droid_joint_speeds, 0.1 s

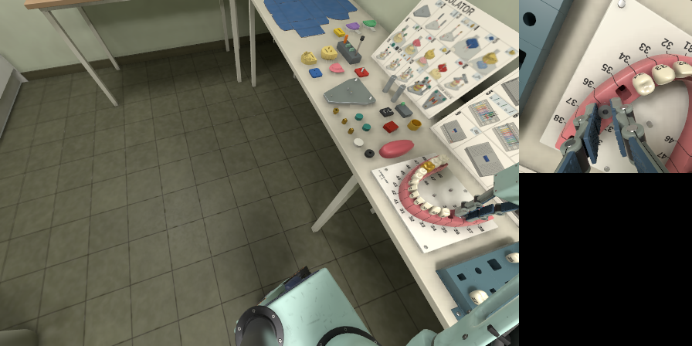R joints -32 35 -30 100 22 51 141, 526 80 71, 0 0 -100, -52 85 0, 16. Torso joints 345. Base. Camera -47 193 614, 24 43 -87, 87 -49 0

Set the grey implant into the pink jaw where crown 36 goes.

[0.01, -0.01, 0.01, 0.01, -0.01, 0.00, 0.00, 0.93, 0.000, 0.000, 0.000, 0.00]
